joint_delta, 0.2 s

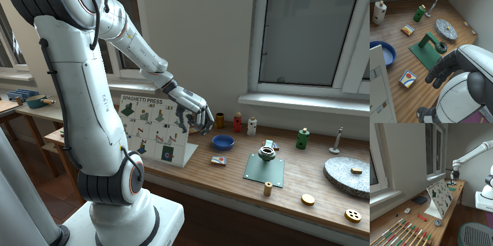R joints -16 -6 128 -62 75 88, 473 -16 995, -1 2 -100, 30 -95 -2, 55, tips 22 28 177, 34 105 178, 9 105 178, -14 57 94, -30 56 85. Torso joints 503. Base. Camera -170 -321 1397, 78 42 -46, 44 -90 -7

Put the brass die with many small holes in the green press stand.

R565522503486498542501t500500500m500501500r500500501l500501500
